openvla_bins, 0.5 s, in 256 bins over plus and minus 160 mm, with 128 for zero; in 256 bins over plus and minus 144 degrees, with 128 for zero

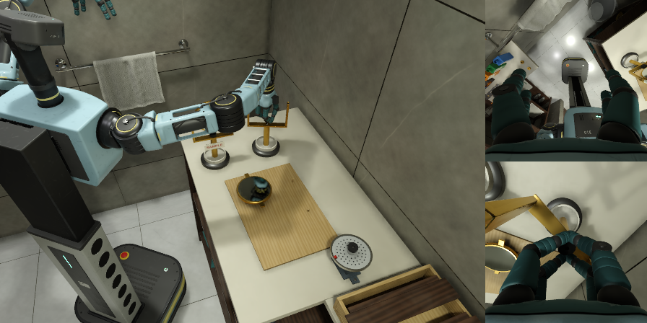R 98 -173 1350, 8 69 72, 66 -58 48, 0, tips 20 0 127, 19 6 132, -19 3 130, -19 -3 130. L -537 -545 1236, 1 71 70, 94 22 -24, 112, tips 19 66 131, 19 -66 131, -19 -66 131, -19 66 131. Base. Camera 986, -1 -71 -70

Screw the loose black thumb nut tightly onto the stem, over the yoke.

128 136 135 128 131 129 0 128 129 127 128 127 128 128 126 126 128 130 127 128 128 128 128 128 128 255 128 128 128 128 128 128 128 128 128 128 128 128 128 128 128
